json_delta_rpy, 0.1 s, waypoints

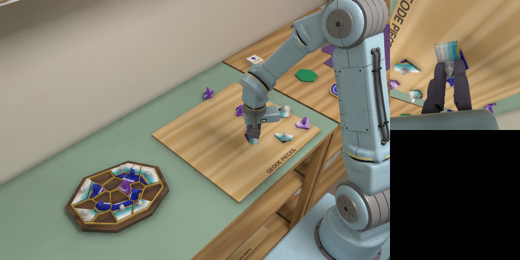R 445 -63 100, -1 -1 -100, 58 81 -1, 12. Base. Camera -28 636 884, 53 -51 -68, -70 -72 0

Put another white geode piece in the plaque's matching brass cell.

{"arm": {"position": {"x": 57.9, "y": 103.9, "z": 2.5}, "rotation": {"roll": 0.0, "pitch": 0.1, "yaw": 29.7}, "grip": 0.10}, "base": {"forward": 0.0, "left": -0.6, "turn_left": 0.0}}
